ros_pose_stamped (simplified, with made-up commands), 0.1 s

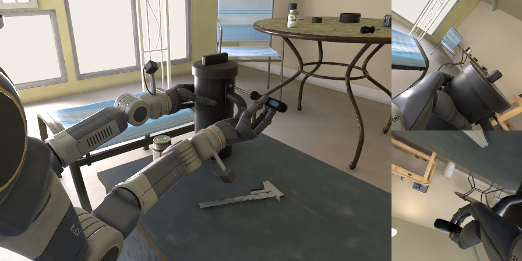R 685 -45 214, 57 -26 78, 82 7 -57, 15, tips 15 30 124, 27 59 125, 8 61 125, -10 43 56, -22 42 51. L 697 159 179, 81 -57 -13, -57 -82 0, 96, tips 15 15 122, 21 -108 123, 3 -106 126, -13 -105 122, -27 -98 106. Camera 95 -446 467, 61 67 -42, 74 -68 0
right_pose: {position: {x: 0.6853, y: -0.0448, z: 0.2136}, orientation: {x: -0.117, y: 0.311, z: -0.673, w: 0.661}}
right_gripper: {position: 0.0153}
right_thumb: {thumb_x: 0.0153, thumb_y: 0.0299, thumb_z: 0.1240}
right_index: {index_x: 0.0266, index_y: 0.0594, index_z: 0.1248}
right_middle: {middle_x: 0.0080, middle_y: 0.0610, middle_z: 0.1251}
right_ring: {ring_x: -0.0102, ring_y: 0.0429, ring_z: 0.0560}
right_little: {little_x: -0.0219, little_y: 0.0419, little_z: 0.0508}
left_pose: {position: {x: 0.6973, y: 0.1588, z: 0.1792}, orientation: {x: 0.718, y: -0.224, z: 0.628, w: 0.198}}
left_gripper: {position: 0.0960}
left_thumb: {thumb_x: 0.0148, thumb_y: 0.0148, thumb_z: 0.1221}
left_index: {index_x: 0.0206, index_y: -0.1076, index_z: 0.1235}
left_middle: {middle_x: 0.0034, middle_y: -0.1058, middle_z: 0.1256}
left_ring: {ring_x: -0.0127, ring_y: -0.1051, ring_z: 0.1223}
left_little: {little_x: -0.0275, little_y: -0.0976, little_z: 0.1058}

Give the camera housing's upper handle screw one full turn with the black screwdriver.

right_pose: {position: {x: 0.6851, y: -0.0425, z: 0.2140}, orientation: {x: -0.115, y: 0.311, z: -0.671, w: 0.663}}
right_gripper: {position: 0.0003}
right_thumb: {thumb_x: 0.0192, thumb_y: 0.0693, thumb_z: 0.1043}
right_index: {index_x: 0.0208, index_y: 0.0418, index_z: 0.1180}
right_middle: {middle_x: 0.0052, middle_y: 0.0422, middle_z: 0.1157}
right_ring: {ring_x: -0.0106, ring_y: 0.0424, ring_z: 0.0558}
right_little: {little_x: -0.0214, little_y: 0.0414, little_z: 0.0511}
left_pose: {position: {x: 0.6973, y: 0.1588, z: 0.1793}, orientation: {x: 0.720, y: -0.222, z: 0.626, w: 0.200}}
left_gripper: {position: 0.0909}
left_thumb: {thumb_x: 0.0168, thumb_y: -0.0191, thumb_z: 0.1280}
left_index: {index_x: 0.0202, index_y: -0.0944, index_z: 0.1276}
left_middle: {middle_x: 0.0036, middle_y: -0.0925, middle_z: 0.1265}
left_ring: {ring_x: -0.0122, ring_y: -0.0990, ring_z: 0.1234}
left_little: {little_x: -0.0278, little_y: -0.0989, little_z: 0.1052}
